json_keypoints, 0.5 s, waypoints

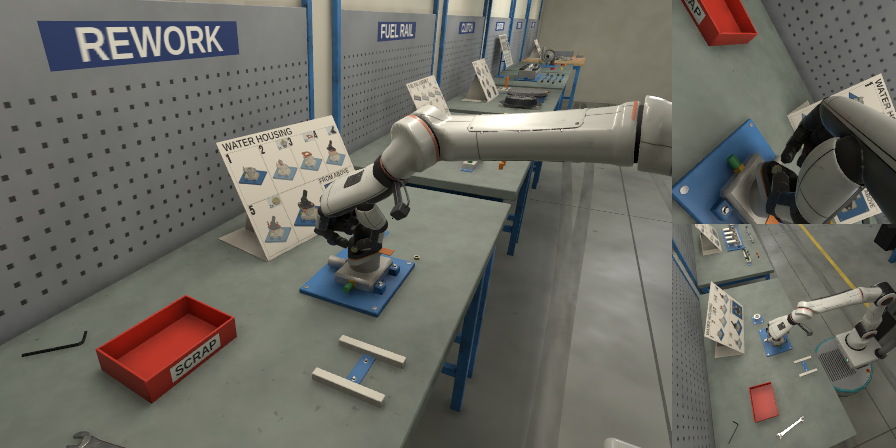R 692 -102 982, 6 -35 -94, 98 19 -1, 6, tips 25 45 156, 26 82 156, 9 61 106, -14 57 94, -30 55 85. Base. Camera 349 588 1396, 44 -79 -43, -88 -48 0
{"arm": {"points": [685.0, -60.5, 1094.4, 679.5, -104.4, 982.1, 704.6, -99.6, 982.0], "thumb": [24.6, 44.8, 155.5], "index": [25.7, 81.9, 156.0], "middle": [9.1, 61.4, 105.7], "ring": [-13.9, 57.1, 94.2], "little": [-30.0, 55.0, 84.8]}, "base": [0.0, 0.0, 0.000]}

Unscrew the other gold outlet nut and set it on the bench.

{"arm": {"points": [667.1, -65.8, 1094.4, 663.7, -109.2, 982.1, 685.0, -105.1, 982.0], "thumb": [23.7, 49.8, 154.5], "index": [25.0, 83.8, 156.7], "middle": [8.7, 61.5, 105.9], "ring": [-13.9, 57.2, 93.3], "little": [-29.6, 55.0, 84.8]}, "base": [0.5, -0.2, -0.001]}
